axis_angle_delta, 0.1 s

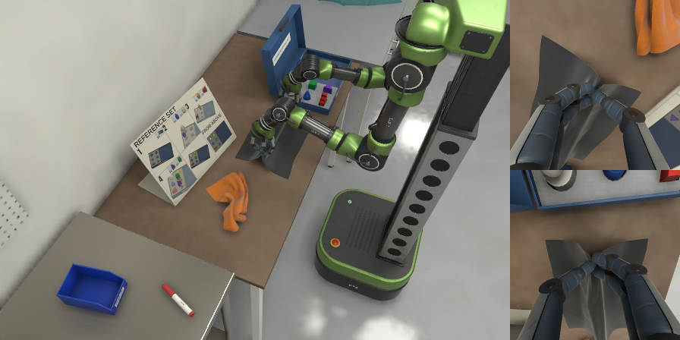R 508 -71 84, 0 0 -100, -100 0 0, 0, tips 0 -9 146, 12 5 146, -12 4 147. L 516 214 83, 0 0 -100, 94 34 0, 0, tips 0 4 147, 12 -12 147, -12 -11 148. Base. Camera 96 1241 1363, 25 -57 -78, -92 -40 -1

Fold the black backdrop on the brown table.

right position: 3.3 0.1 4.7; rotation: -0.90 0.14 -0.41 0.1; thumb: 0.0 2.3 -1.3; index: 0.0 -1.4 -0.7; middle: 0.0 -1.8 -0.9
left position: 3.3 0.0 4.6; thumb: 0.0 -2.4 -1.4; index: 0.0 1.9 -0.9; middle: 0.0 2.1 -1.0
base: 0.0 0.0 0.0
